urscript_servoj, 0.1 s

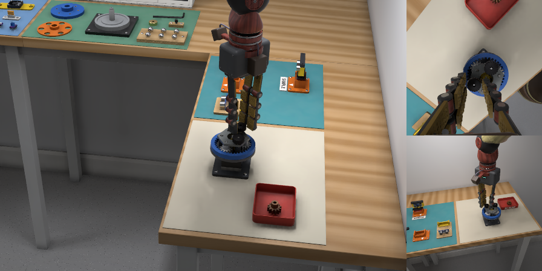R joints -20 43 28 56 0 53 65, 728 252 104, 0 0 -100, -71 -70 0, 28. Torso joints 325. Camera 754 -922 849, -7 83 -56, 99 10 2
servoj([-0.3438, 0.7531, 0.4838, 0.9759, 0.0058, 0.9217, 1.1320])
rq_move(201)
set_torso([0.325])

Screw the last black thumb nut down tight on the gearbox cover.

servoj([-0.3434, 0.7519, 0.4833, 0.9791, 0.0071, 0.9186, 0.5819])
